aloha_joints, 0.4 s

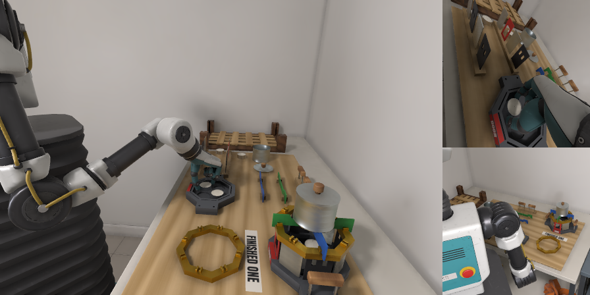R joints -3 12 117 8 -76 8, 423 -277 33, 0 1 -100, 100 -4 0, 27, tips 14 18 124, 15 75 125, 7 45 63, -10 43 56, -22 42 51. Torso joints 423. Base. Camera 38 -776 391, 63 70 -35, 74 -67 1
[-0.047, 0.203, 2.041, 0.139, -1.335, 0.139, 0.28, 0.014, 0.018, 0.124, 0.015, 0.075, 0.125, 0.007, 0.045, 0.063, -0.010, 0.043, 0.056, -0.022, 0.042, 0.051, 0.423, 0.000, 0.000, 0.000]

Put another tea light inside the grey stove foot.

[-0.036, 0.211, 2.072, 0.146, -1.377, 0.146, 0.32, 0.014, 0.016, 0.124, 0.015, 0.077, 0.125, 0.007, 0.045, 0.063, -0.011, 0.044, 0.055, -0.021, 0.041, 0.051, 0.423, 0.000, 0.000, 0.000]
